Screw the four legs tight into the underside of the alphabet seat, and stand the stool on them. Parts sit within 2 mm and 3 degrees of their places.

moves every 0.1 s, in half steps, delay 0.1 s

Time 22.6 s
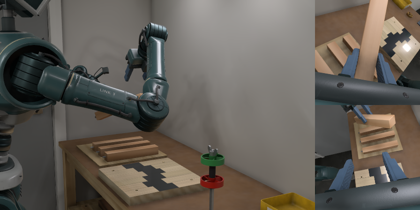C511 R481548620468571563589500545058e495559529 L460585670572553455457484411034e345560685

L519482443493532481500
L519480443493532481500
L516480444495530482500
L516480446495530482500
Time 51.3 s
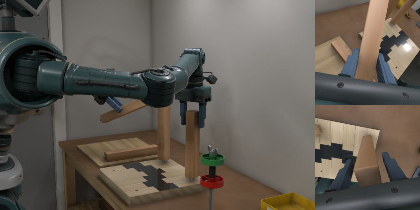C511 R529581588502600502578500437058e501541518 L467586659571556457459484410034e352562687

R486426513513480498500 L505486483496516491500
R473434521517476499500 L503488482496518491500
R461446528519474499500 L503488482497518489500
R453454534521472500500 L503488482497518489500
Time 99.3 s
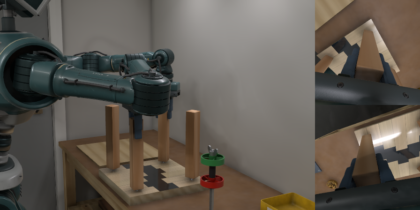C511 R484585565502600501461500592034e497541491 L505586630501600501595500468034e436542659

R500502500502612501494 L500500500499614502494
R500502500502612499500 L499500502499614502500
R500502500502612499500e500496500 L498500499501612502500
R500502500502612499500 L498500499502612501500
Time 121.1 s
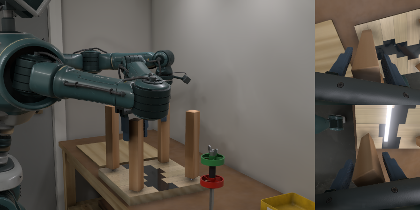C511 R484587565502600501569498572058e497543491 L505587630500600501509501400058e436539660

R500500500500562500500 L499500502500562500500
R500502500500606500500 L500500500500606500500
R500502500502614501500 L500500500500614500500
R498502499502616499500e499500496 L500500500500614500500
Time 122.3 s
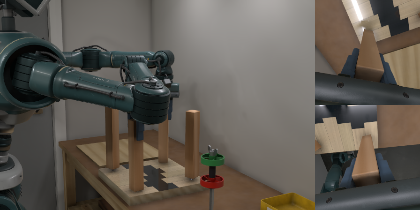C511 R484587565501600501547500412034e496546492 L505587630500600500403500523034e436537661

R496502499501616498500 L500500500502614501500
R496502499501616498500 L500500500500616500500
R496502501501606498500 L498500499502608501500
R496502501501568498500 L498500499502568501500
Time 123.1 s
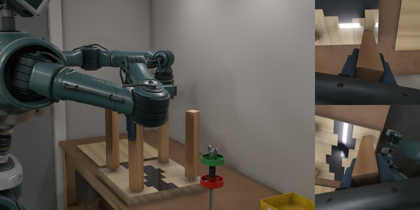C511 R484587565501600501440501420034e496547492 L505587630500600500480500598034e436536661

hold
R498500499500500500500
hold
hold
hold
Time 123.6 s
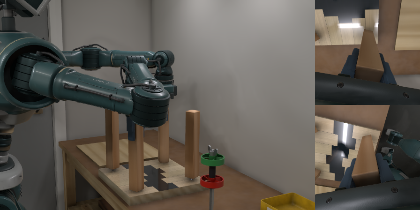C511 R485587565501600501439501421034e496548492 L505587630500600500480500598034e436536661

R500500500500500500500
hold
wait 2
R498500499501492498524 L498500499500492500524
R498500501501452498500 L498500499500454500500
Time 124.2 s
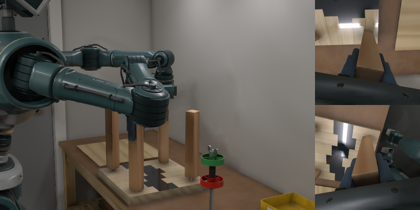C511 R485587565501600501439501421034e496548492 L505587630500600500480500598034e436536661

R496500501499412498500 L499500502500412500500
R496500501498392499500 L502500501500392500500
R496502501498386499500 L500500500500388500500
R496502501498386499500 L498498499500388500500
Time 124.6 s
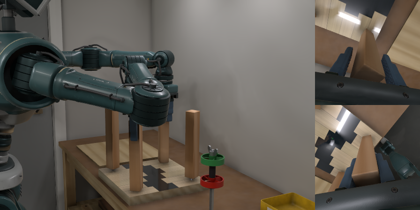C511 R484587565501600501486501401034e496547492 L505588630500600500434500575058e436536661

R498500499498386499500 L500498500500388500500
R502500501498386499500 L502500501500388500500
R502500501498388499500 L500502500500388500500
R500500500500388500500 L498500499501388498500
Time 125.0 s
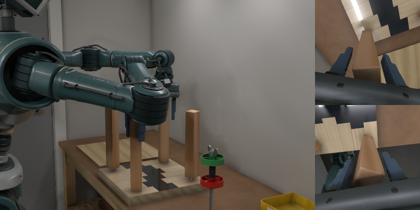C511 R484587565502600500564499423058e496547492 L505587630500600500400500504058e436536660

R500500500499388502500e501486498 L500500500501388498500
R500500500498388501500 L500500500500386500500
R500498500498388499500 L500500500500386500500
R500500500498388499500 L500500500500388500500
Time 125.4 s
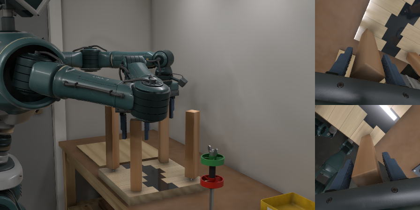C511 R484587565502600500600498493058e496544492 L505587630500600500429501429058e436537661

R500500500500388500500 L500500500500388500500
R500500500500388500500 L500500500500388500500
R500500500498386499500 L500500500500388500500
R500500500498386499500 L500500500500388500500
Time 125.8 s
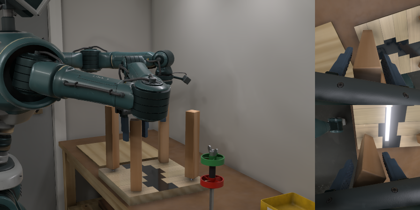C511 R484587565502600501573498568058e496544491 L505587630500600501503501400058e436538660

R500500500498388501500 L500500500501388498500
R501500498498388501500 L500500500501388498500
R500500500498388499500 L500500500500386500500
R500500500498388499500 L500502500500386500500
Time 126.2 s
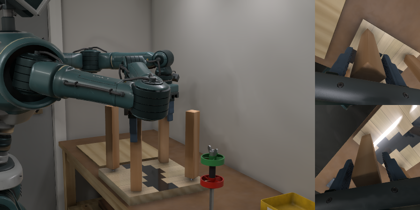C511 R484587565502600501500499600058e496544491 L505587630501600501575500434058e436539661

R500500500498388499500e501490498 L500502500500388500500e501512498
R500500500498388499500 L500500500500388500500
R500500500500402500472 L500500500500402500472
R500500500500478500500 L500500500500478500500
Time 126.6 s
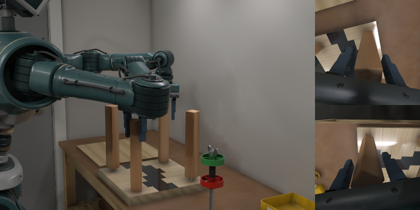C511 R484587565502600501435501576058e497542491 L505587630500600501600500499058e436540660

R500500500500560500500 L500500500500562500500
R499500502502604501500 L500500500500604500500
R500500500500612500500 L499500502500612500500
R500500500500612500500 L499500502500612500500
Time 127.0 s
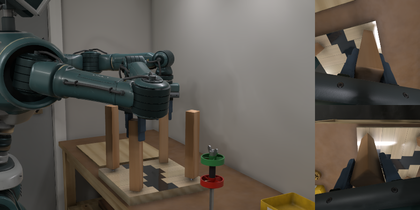C511 R484587565502600501444500583047e496543491 L505587629501600501599500488034e436540660

R500500500500614500500 L499500502500612500500
R500500500502614499500e500498500 L500500500500612500494
R500500500502612499500 L500500500500614500500
R500500500502612499500 L500500500500614500500
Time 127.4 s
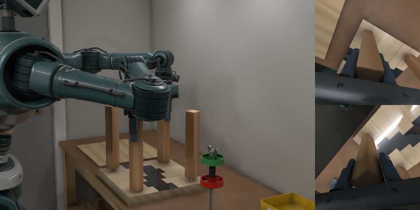C511 R484587565502600501522499598047e496544491 L505587630501600501559500419034e436539661

R500500500502612499500 L500500500500612500500
R500500500502612499500 L500500500502612501500
R500500500502614499500 L500500500502612501500
R500500500502614499500 L500500500502612501500
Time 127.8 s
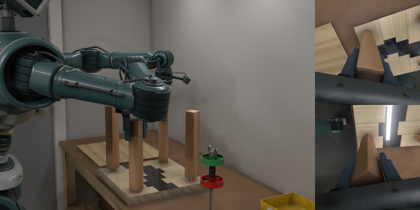C511 R484587565501600500586499551047e496545492 L505588630501600500481500402034e436538661

R498500499503612497500e499502496 L500500500502614501500
R498500499503612497500 L500500500502614501500
R499500498503612497500 L500500500502612501500
R499500498501612498500 L500500500502612501500
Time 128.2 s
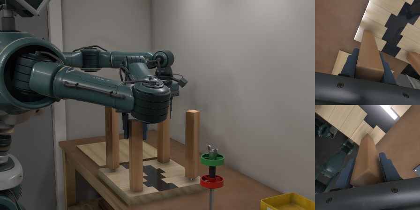C511 R484587565501600500596499472047e496546492 L505588630501600500415500447034e436537661

R499500498501612498500 L500500500502614501500
R496500499501612498500e501502498 L498500499502614501500
R496500499501612498500 L498500499502612501500
R496500499500612500500 L498500499502612501500
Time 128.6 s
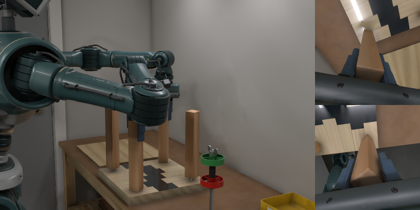C511 R484587565501600501545500411047e496547492 L505588630500600500403500525034e436536661

R496500499502612501500 L500500500502612501500
R496500501502612501500 L500500500502612501500
R496500501502598499512 L498500499502598501524
R496500501500522500500 L498500501501522498500
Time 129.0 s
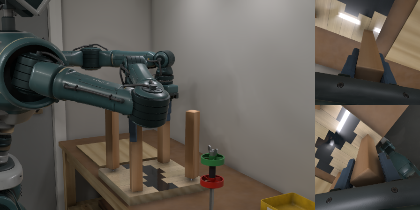C511 R484587565501600501466501406047e496548492 L505588629500600500452500588034e436536660

R498500501500438500500e502488501 L499500502501438498500
R500500500500394500500 L499500502500394500500
R502500501500386500500 L501500498500386500500
R500500500498384499500 L501500498500386500500
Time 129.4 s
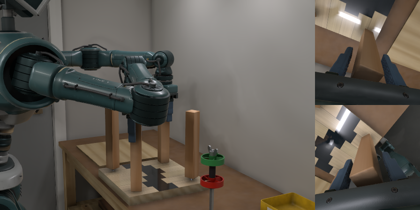C511 R484587565501600501488501401059e496547492 L505588630500600500434500575058e436536661

R500500500498384499500 L500500500500386500500
R500500500498386499500 L499500502500384500500
R500500500500386500500 L500500500500384500500
R500500500500386500500 L500500500500386500500
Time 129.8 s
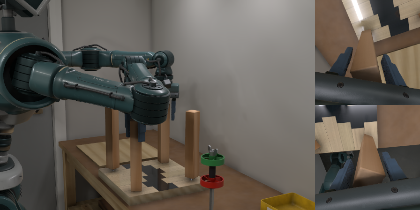C511 R484587565502600500565499424059e496546492 L505588630500600500400500501058e436536661

R500500500498386499500 L500500500500386500500
R500500500498386499500 L500500500500386500500
R500500500498384499500 L500500500501384498500e500510500
R501500498498384501500 L500500500501384498500
